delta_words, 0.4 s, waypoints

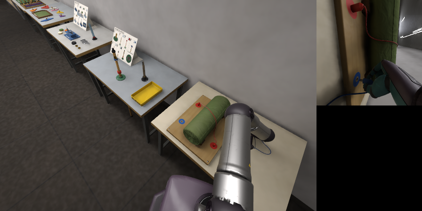R 524 830 494, 23 71 67, -94 -2 34, 5, tips 16 32 124, 16 60 125, 6 44 64, -10 43 57, -22 42 52. Base. Camera 895, 0 79 62, 100 0 0

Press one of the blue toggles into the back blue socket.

R down 15 tipaway 0 close 5t500506499i501493498m500500500l501499500
